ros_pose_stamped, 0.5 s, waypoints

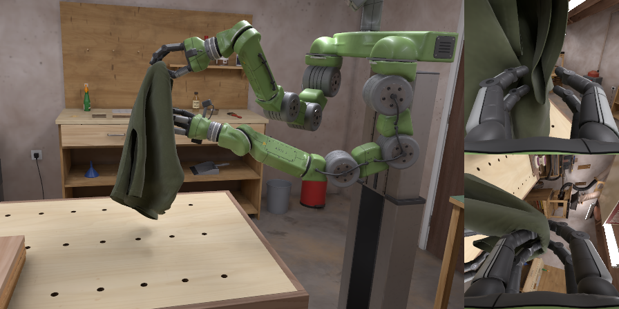R 707 16 1410, 85 -40 -34, 31 -14 94, 0, tips 18 -2 146, 18 14 149, -18 12 148, -18 -5 146. L 692 -26 1258, 89 -41 21, -42 -91 0, 42, tips 18 29 147, 18 -29 146, -18 -29 146, -18 29 146. Base. Camera 832 1226 1478, -27 -93 -25, -96 27 5
right_pose: {position: {x: 0.7072, y: 0.0163, z: 1.4105}, orientation: {x: 0.690, y: 0.440, z: 0.309, w: 0.485}}
right_gripper: {position: 0.0003}
right_thumb: {thumb_x: 0.0177, thumb_y: -0.0025, thumb_z: 0.1460}
right_index: {index_x: 0.0184, index_y: 0.0138, index_z: 0.1485}
right_middle: {middle_x: -0.0184, middle_y: 0.0115, middle_z: 0.1481}
right_ring: {ring_x: -0.0184, ring_y: -0.0053, ring_z: 0.1465}
left_pose: {position: {x: 0.6917, y: -0.0265, z: 1.2585}, orientation: {x: 0.615, y: -0.135, z: 0.759, w: 0.164}}
left_gripper: {position: 0.0415}
left_thumb: {thumb_x: 0.0184, thumb_y: 0.0287, thumb_z: 0.1469}
left_index: {index_x: 0.0184, index_y: -0.0288, index_z: 0.1465}
left_middle: {middle_x: -0.0184, middle_y: -0.0288, middle_z: 0.1465}
left_ring: {ring_x: -0.0184, ring_y: 0.0289, ring_z: 0.1465}
base: {forward: 0.0000, left: 0.0000, turn_left: 0.000}

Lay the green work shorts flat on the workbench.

right_pose: {position: {x: 0.7066, y: 0.0163, z: 1.4112}, orientation: {x: 0.690, y: 0.439, z: 0.310, w: 0.485}}
right_thumb: {thumb_x: 0.0184, thumb_y: 0.0306, thumb_z: 0.1216}
right_index: {index_x: 0.0184, index_y: -0.0378, index_z: 0.1079}
right_middle: {middle_x: -0.0184, middle_y: -0.0385, middle_z: 0.1077}
right_ring: {ring_x: -0.0184, ring_y: 0.0391, ring_z: 0.1089}
left_pose: {position: {x: 0.6913, y: -0.0265, z: 1.2587}, orientation: {x: 0.615, y: -0.135, z: 0.759, w: 0.165}}
left_gripper: {position: 0.0213}
left_thumb: {thumb_x: 0.0184, thumb_y: 0.0169, thumb_z: 0.1469}
left_index: {index_x: 0.0184, index_y: -0.0191, index_z: 0.1465}
left_middle: {middle_x: -0.0184, middle_y: -0.0192, middle_z: 0.1465}
left_ring: {ring_x: -0.0184, ring_y: 0.0192, ring_z: 0.1464}
base: {forward: 0.0001, left: 0.0000, turn_left: 0.000}
